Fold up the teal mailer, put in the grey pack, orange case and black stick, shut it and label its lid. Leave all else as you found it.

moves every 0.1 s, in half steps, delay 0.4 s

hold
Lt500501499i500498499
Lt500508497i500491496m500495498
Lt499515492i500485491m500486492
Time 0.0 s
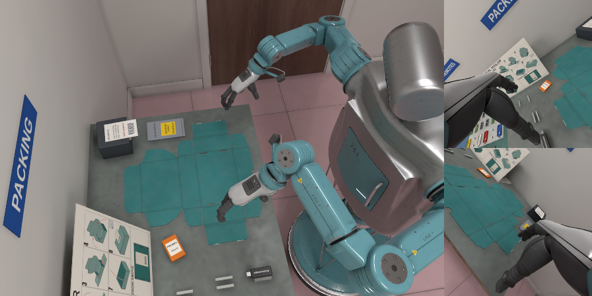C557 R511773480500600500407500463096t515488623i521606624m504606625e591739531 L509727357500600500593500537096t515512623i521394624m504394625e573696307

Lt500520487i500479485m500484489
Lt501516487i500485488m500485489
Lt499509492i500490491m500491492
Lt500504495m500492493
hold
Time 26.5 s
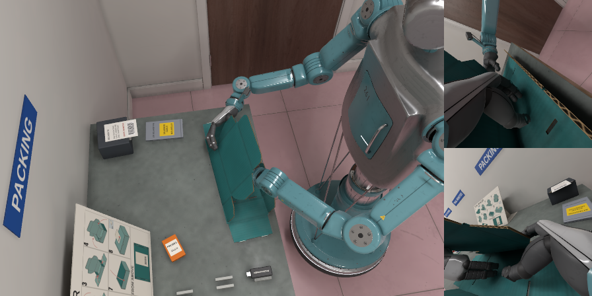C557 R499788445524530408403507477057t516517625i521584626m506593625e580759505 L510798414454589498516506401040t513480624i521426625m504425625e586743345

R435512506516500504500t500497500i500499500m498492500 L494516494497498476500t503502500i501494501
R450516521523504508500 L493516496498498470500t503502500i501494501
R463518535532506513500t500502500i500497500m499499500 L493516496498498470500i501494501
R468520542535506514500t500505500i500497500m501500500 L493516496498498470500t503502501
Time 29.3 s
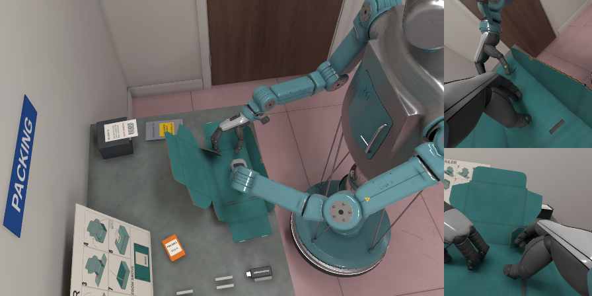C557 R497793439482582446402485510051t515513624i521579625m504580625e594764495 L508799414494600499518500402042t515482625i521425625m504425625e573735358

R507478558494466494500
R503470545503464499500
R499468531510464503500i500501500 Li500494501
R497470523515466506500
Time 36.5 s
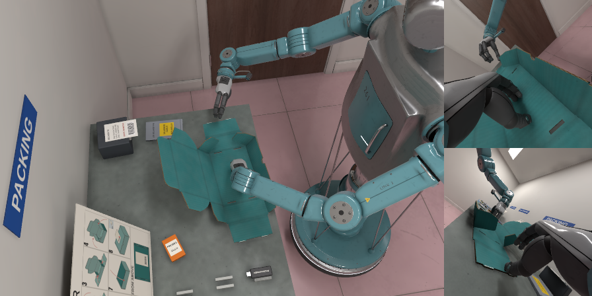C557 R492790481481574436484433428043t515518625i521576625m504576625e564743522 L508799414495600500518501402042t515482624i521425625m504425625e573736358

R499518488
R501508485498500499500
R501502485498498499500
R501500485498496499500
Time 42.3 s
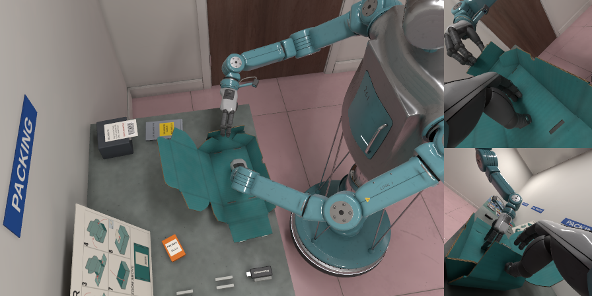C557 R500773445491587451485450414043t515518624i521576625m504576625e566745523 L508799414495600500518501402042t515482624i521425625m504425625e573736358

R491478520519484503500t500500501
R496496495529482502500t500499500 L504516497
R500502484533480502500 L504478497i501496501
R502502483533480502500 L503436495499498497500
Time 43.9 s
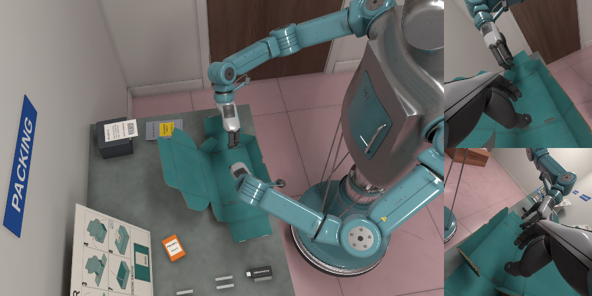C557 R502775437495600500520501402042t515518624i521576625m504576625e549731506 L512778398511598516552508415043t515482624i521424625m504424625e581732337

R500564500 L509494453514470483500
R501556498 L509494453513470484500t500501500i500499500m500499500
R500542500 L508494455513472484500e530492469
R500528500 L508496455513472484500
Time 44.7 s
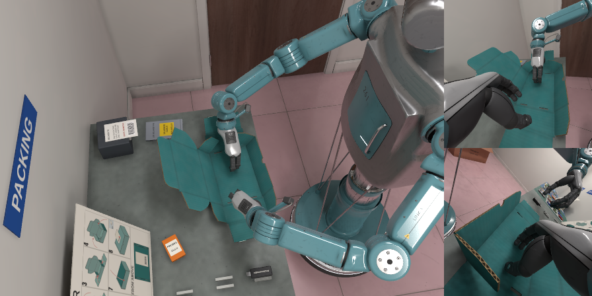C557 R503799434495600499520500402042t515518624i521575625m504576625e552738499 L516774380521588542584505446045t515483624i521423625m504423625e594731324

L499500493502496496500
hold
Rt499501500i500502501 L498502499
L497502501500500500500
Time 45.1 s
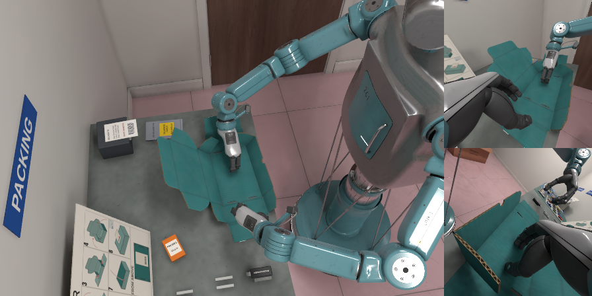C557 R503799434495600499520500402042t516518624i521574625m504576625e552738499 L518773372521582553593500463046t515484624i521423625m504423625e599730320

L494504499502496501500i500499500m500499500
R500520504t499501501i500503501 L482518495505484498500
R500522504 L471532491510474498500t500501500i500499500m500499500
L464538490512468499500m500499500
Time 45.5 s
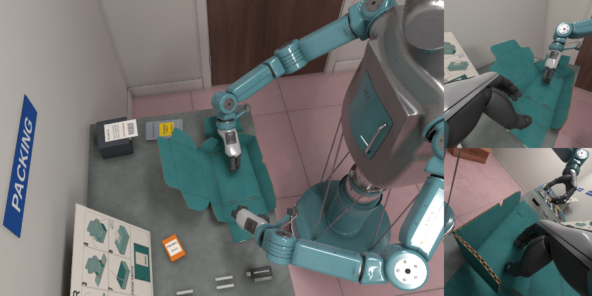C557 R503799434495600498520499402042t515518624i521574625m504576625e552738499 L518773372521582553593500463046t515484624i521423625m504423625e599731320

L463538489512466499500t500502500i500499500m500499500
Rt498501500i499504501 L463536489512466499500
L464538490513468498500i500499500m500499500
L464538490512468499500
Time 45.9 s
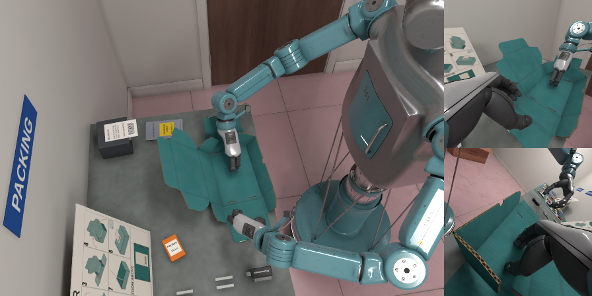C557 R503799434495600499520500402042t516518625i521574626m504576625e552738499 L513778371512578561598501479048t515484624i521422625m504422625e600734322

Rt498501499i499504500 L465538493512466499500i500499500m500499500
L462538498512466499500i500499500
Ri500505500 L462540511512470499500
L466540546507482499500
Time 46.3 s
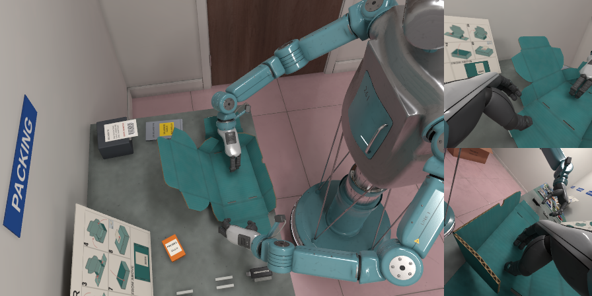C557 R503799434495600499520500402041t515518625i521574626m504576625e552738499 L504787369495571570600501506050t515486624i521421625m504420625e600739326

L473534572
L480524562500498500500e475506530
L494514537498498499500e490500510
L521500516497498501500
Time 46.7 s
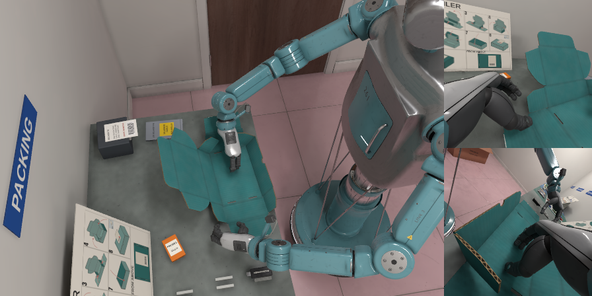C557 R503799434495600499520500402042t515518624i521575625m504576625e552738499 L498793373483567573597500523051t515486624i521420625m504420625e598744333

R501522503i499504501 L544488510496496500500
L555484516494492499500
L552482526491488500500
Rt498501501i500505502 L541486538491486500500
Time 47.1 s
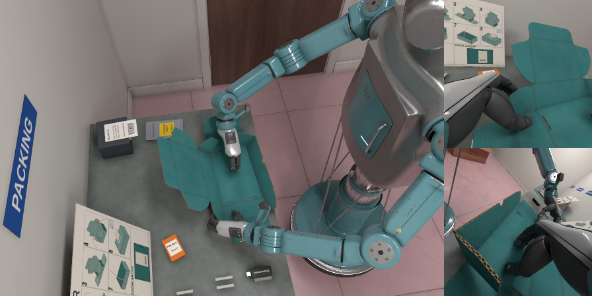C557 R503799434495600499520500402042t515518624i521575625m504576625e552738499 L497796382482567572597500524051t515486624i521420625m504420625e596745336

L529488547488486501500
L516492554486484501500i501503500
Ri500506501 L502496560483480502500
Ri500507501 L486500560479476505500i501503500
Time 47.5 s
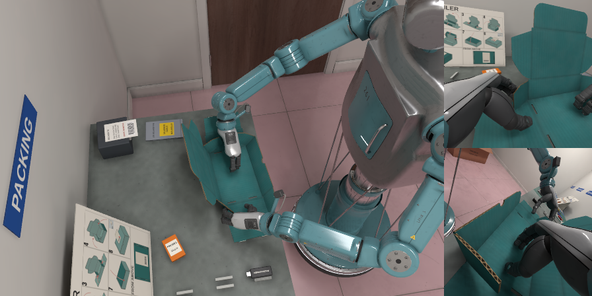C557 R503799434495600498520499402042t515518624i521574625m504576625e552738499 L508792387477571566595502532052t515486624i521418625m504420625e609751335

L476504557477474506500i500503500
Rt498501499 L467512553476472503500e475516598
Ri500507500 L464516546478474502500e458500573
L474510527486484501500e469496540
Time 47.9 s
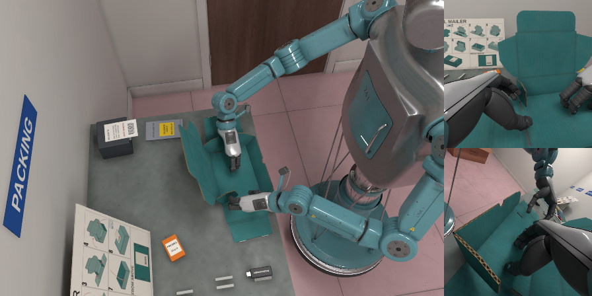C557 R503799434495600498520499402041t515518625i521574626m504576625e552738499 L509791399466578553589508545051t515486624i521420625m504420625e613761353

L494502503496498500500i500499500
Ri500507501 L517494473508514498500
Rt500499500 L533486452515528497500i500498500
L532476454508534498500
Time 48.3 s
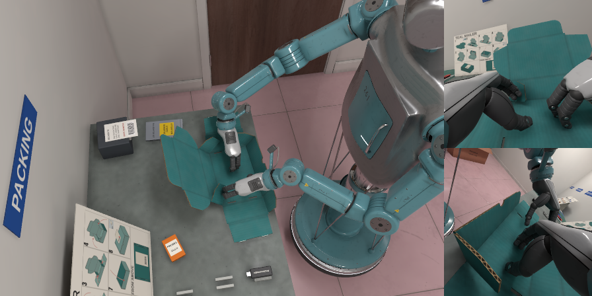C557 R503799434495600498520499402041t514519624i521575625m504576625e552738499 L503793407457583535580517558050t515486624i521422625m504420625e607762368

L522474467498534499500
L509484482496522498500
L501496494498508499500
Rt501499501i499508501
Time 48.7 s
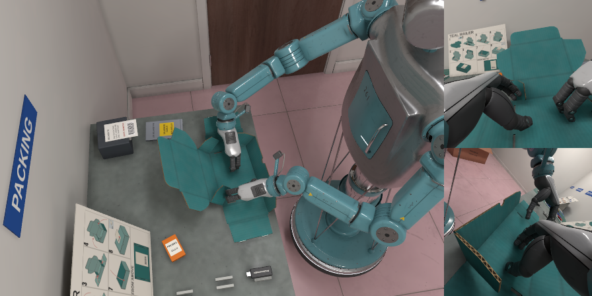C557 R503799434495600498520499402041t514519624i521574625m504576625e552738499 L509790400465582546588513545051t515486624i521420625m504420625e611760353

L497502501
hold
hold
L494502499
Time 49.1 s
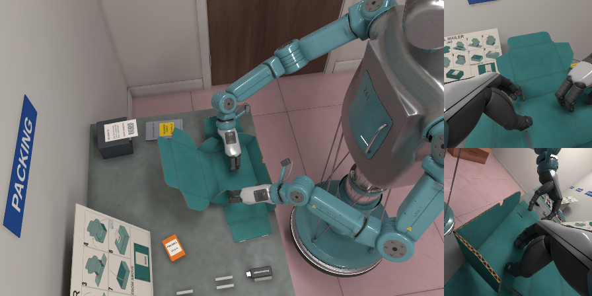C557 R503799434495600498520499402041t514519624i521575625m504576625e552738499 L511787398469583547592513536051t515486624i521420625m504420625e611758346

Ri500508501 L492504498
hold
Rt502498500
Ri499509501
hold
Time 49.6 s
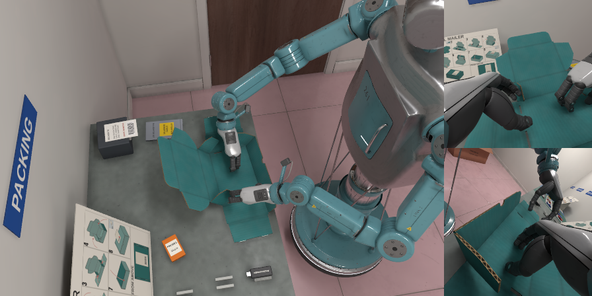C557 R503799434495600498520500402041t514519624i521575625m504576625e552738499 L510788398469582547592513536051t515486624i521420625m504420625e611757347

L500494496496508500500
Rt502498501 L503482490488520501500
Rt502497501 L504476484484530500500e475458441
L507474483482534499500
L512474486481534501500
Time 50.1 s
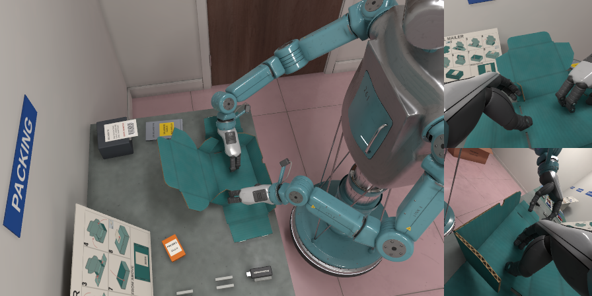C557 R503799434495600498521499402041t515519624i521575625m504576625e552738499 L510787397470583547593514534051t515486624i521420625m504420625e610757345

L518478492482534504500
L526482494482534504500
L535486498483534507500
L546490502484534509500
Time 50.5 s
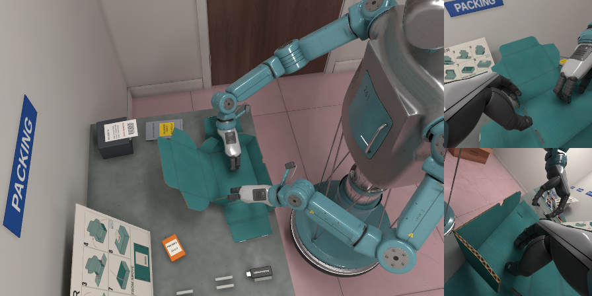C557 R503799434495600498521499402041t515519625i521576625m504576625e552738499 L513781394481589541598518506051t515486624i521420625m504420625e606748334

Rt502496500 L555496507485534510500
L559502509487534511500
L560508512487534511500
L544534510488526509500
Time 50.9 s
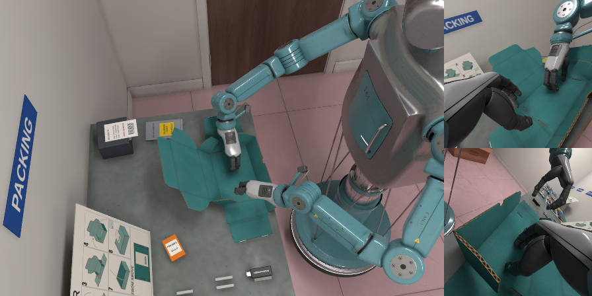C557 R503799434495600498521499402041t515519625i521576625m504576625e552738499 L521778394484593534596523483051t515486624i521420625m504420625e607741325

Ri500508501 L516576509
L496588507500504500500
L493566505
Rt502498501 L483528498
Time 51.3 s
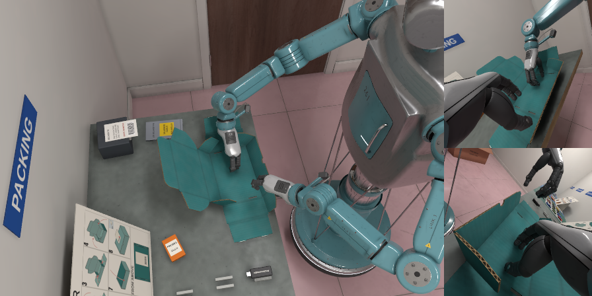C557 R503799434495600498521499402043t515517624i521575625m504576625e552738499 L533781396483595528587527459051t515486624i521420625m504420625e612737320

L467494489498502499500
L450478487498504499500
Rt501498500 L443476492497508496500t500501500
L442480507498506495500e434468508
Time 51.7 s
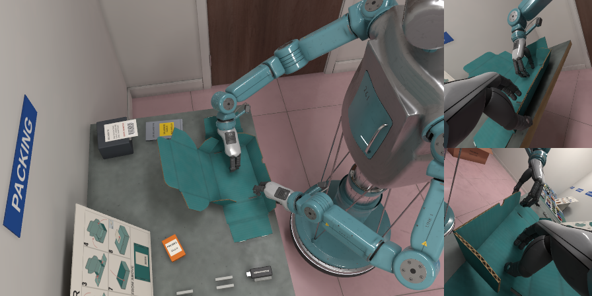C557 R503799434495600498520499402043t516517624i521575625m504576625e552738499 L532794397484595528586528457051t515486624i521420625m504420625e612742324

L442486519497500494500e438484523
Rt501499500 L451494528494490490500t500498500
L462498532493478487500
L473502533493470487500t500497500
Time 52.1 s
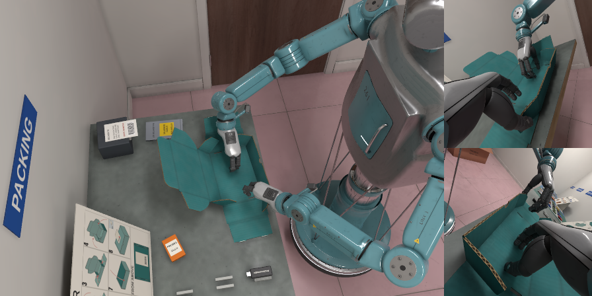C557 R503799434495600498520499402043t516518624i521576626m504576625e552738499 L520789396487595527585525453054t515489625i521420625m504420625e601736324

L484506530493466487500
L491508525493466487500t500496500
Ri499508500 L497510523493466487500
L502512522494466486500t501497500
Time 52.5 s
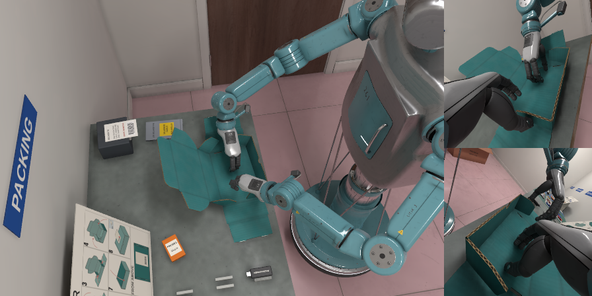C557 R503799434495600498520499402043t516518624i521576626m504576625e552738499 L514789402492597522592516464054t515489625i521420625m504420625e593739333

L507512520494466486500
Rt500500501 L507510513497474489500t502499500
Rt500503500i500501500 L503508506498488495500
Rt500507499i500496500m500498500 Lt502501500
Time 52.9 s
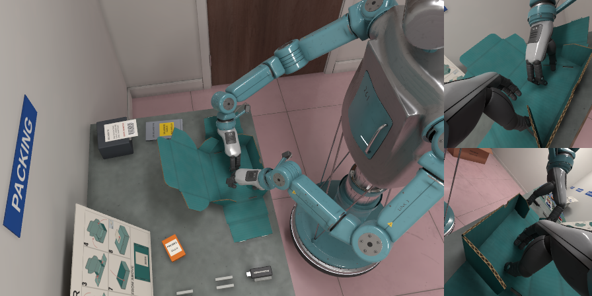C557 R503799434495600498520499402043t515518624i521576625m504576625e552738499 L513790407497599516599505488051t514486624i521420625m504420625e590745343

Rt501511498i500493499m500497499
Ri500493500 L497502501
Rt500507499m500498500 Lt501502500
Rt500501500i500497500m500500501
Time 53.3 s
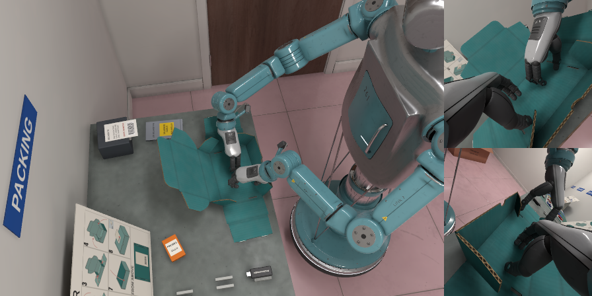C557 R503799434495600499520500402042t515518624i521576625m504575625e552738499 L514792408500599514600500500050t515484624i521420625m504420625e589747347

Rt500497501i500499501m500501501
Rt500496501 Lt500502500
Rt500495501i500501501m500501500 L499502502
Rt500494501m500501500
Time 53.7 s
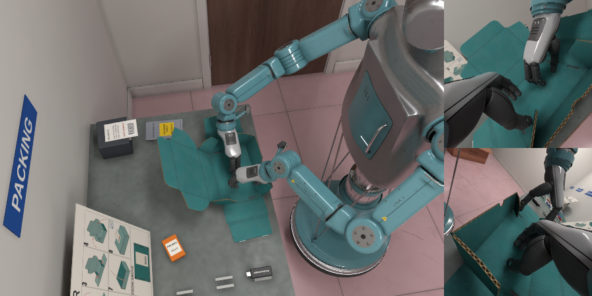C557 R503799434495600498520499402031t516527623i521573624m505573625e552738498 L514792408500599514600500499051t516486624i521420625m504420625e589747347

hold
Rm500501500
Rt500494501
Ri500502500 L498502499500502500500
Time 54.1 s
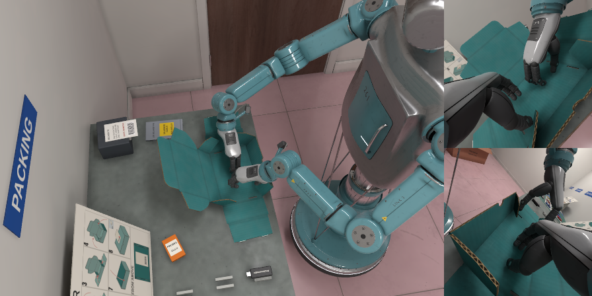C557 R503799434495600498520499402032t516526623i521573625m504574625e553738499 L514792408500599514600500499052t515487624i521420625m504420625e589747347

L495496488502512505500
L492492477503526511500
L491488470506532514500
L495484468509532514500
L504464459511526513500t500495500i500503500m500502500
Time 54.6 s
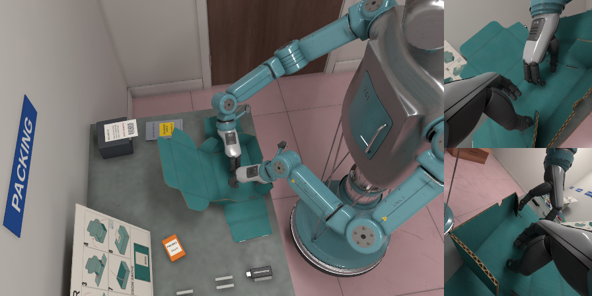C557 R503799434495600498520499402033t516526623i521573624m504575625e553738499 L514791408499599515600502496052t516487624i521420625m504420625e589746346

L513448450513522509500t500488499i500507499m500504499
L507452458507526504500t501480497i500513498m500507498
L492466473500532500500t500499500i500502500m500501500e483444464
L480480487496534500500t499507501i500496501m500499501e466450484
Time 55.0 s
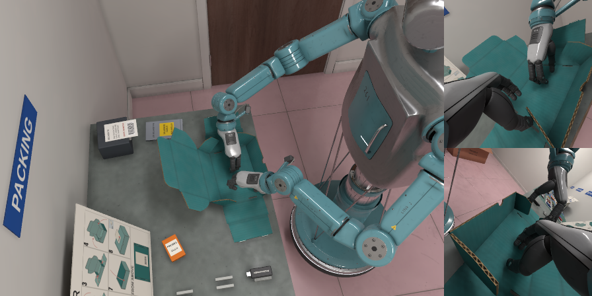C557 R503799434495600498520499402033t516526623i521573624m504575625e552738498 L514785399492597522595514473048t516485624i521422625m504421625e594741334

L473486495494534499500m500499501
L472492497492536498500
L470494500491536500500t500501500
L470496500489536499500
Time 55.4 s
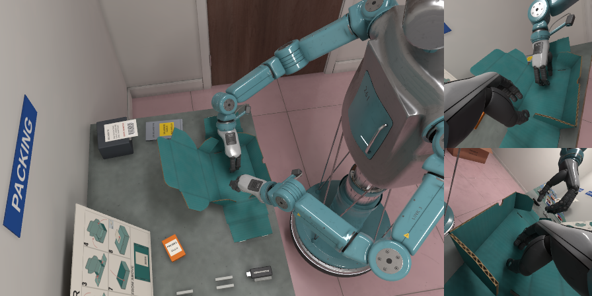C557 R503799434495600498520499402033t516526623i521573624m504575625e553738498 L513778394496597523586515452041t515480624i521425625m504424625e592731325

L470494500489536499500t500499500i500501500m500501500
L470494500491536500500
L470496500491534500500
L470496500490534502500i500501500
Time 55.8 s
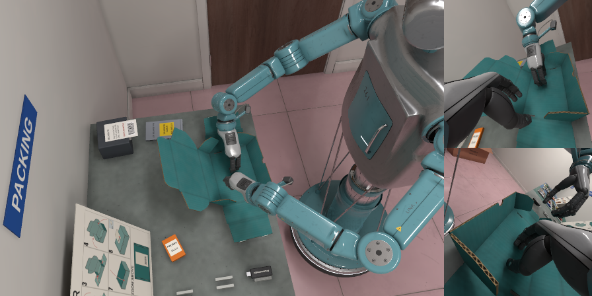C557 R503799434495600498520499402033t516526623i521573624m504575625e552738499 L508777393502598518573511433043t515482624i521424625m504424625e583726329

L472494501488536501500t500499500
L472494501489536499500i500501500m500501500
L472494501491532500500
L481498501495520502500
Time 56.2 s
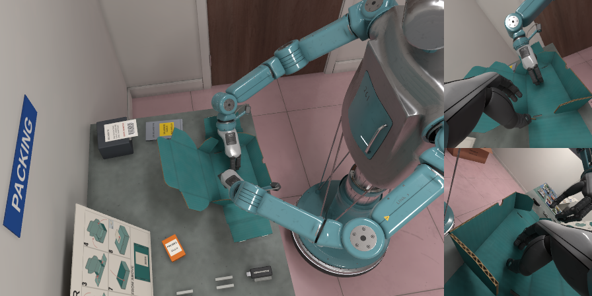C557 R503799434495600498520499402033t516526623i521573624m504575625e552738499 L502775393505599510554506416041t515481624i521425625m504425625e575723337

L493500501497508501500
hold
hold
L488532493499504502500i500501500
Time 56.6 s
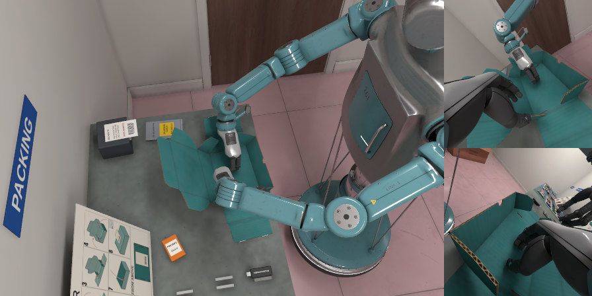C557 R503799434495600498520499402033t516526623i521573624m504575625e552738499 L498774393506600503534501406040t515481624i521426625m504426625e567719348

L482560488499510502500t500495499i500504499m500502499
L488568493498506504500t500498500i500502500m500502500
L494556499496500507500t500496500i500504500m500504500
L497536501497496505500t500497501i500504501m500504501
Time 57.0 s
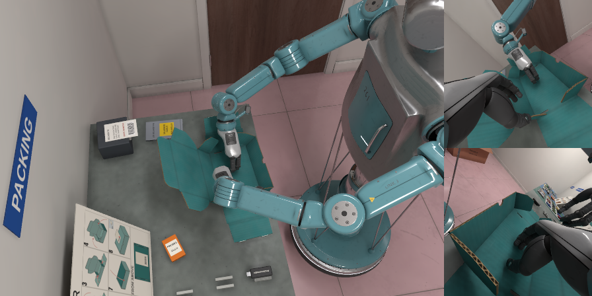C557 R503799434495600498520499402033t516526623i521573624m504575625e552738498 L496778392506600502531500405039t515480624i521427625m504426625e566719350

L497516501t500494500i500507500m500506500
L496504503500496500500t500491500m500507500
L498502504501496498500t500495500i500506500
Lt500496500i500505500m500505500
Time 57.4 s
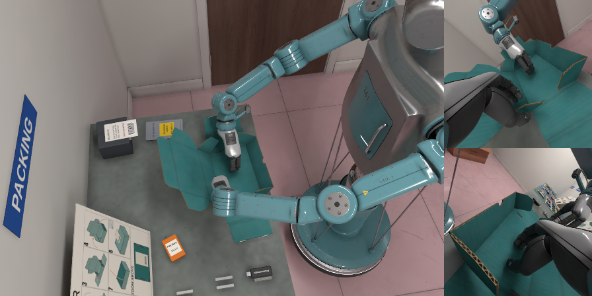C557 R503799434495600498520499402033t516526623i521573624m504575625e552738499 L496788391503600501531500405030t515476625i521432626m504430625e566723356

Lt500497499i500503499m500501500
Lt501489497i500507498m500504499
Lt500496500i500504500m500504500
Lm500504500
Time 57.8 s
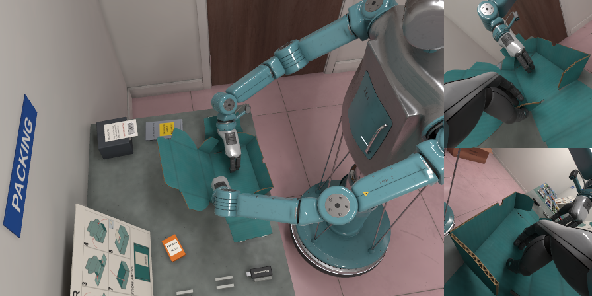C557 R503799434495600498520499402033t516526623i521573624m504575625e552738499 L496788392503600501532500405017t515469625i521438626m504437625e566723356

Lt499500501i500502501m500504500
Lt500497500i500504500m500505500
Lt500496500i500505500
Lt500499500m499500500
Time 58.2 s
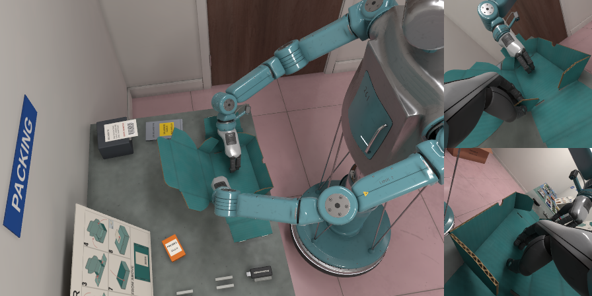C557 R503799434495600498520499402033t516526623i521573624m504575625e552738499 L496788392503600501532500405007t516464624i521443625m504441625e566723356

Lt501490496i499506497m500503498
Lt502481492i499511494m500506496
Lt503476490i499513493m501508496
L497502501m501508496
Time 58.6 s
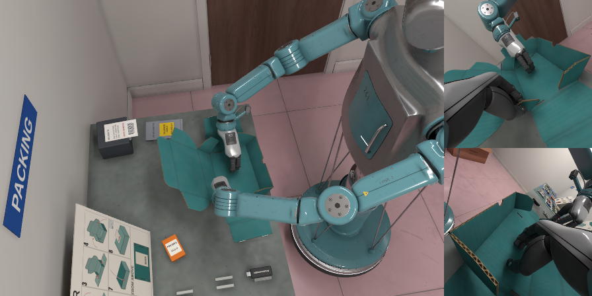C557 R503799434495600498520499402033t516526623i521573624m504575625e552738499 L496788392503600501532500405002t515463625i521447626m504444626e566723356

L499508502i499514494m501509496
L501516503500498500500
L504518502
hold
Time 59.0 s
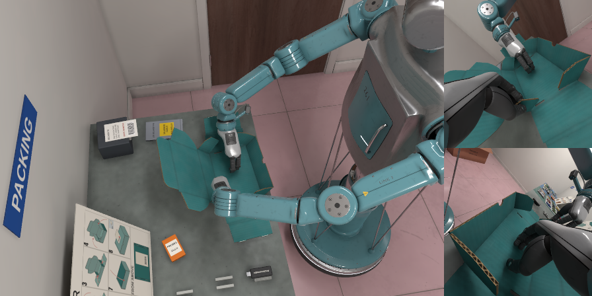C557 R503799434495600498520499402033t516526623i521573624m504575625e552738499 L496788392503600501532500405000t515460623i521448624m504444625e566723356

hold
L501516498499500497500
hold
hold
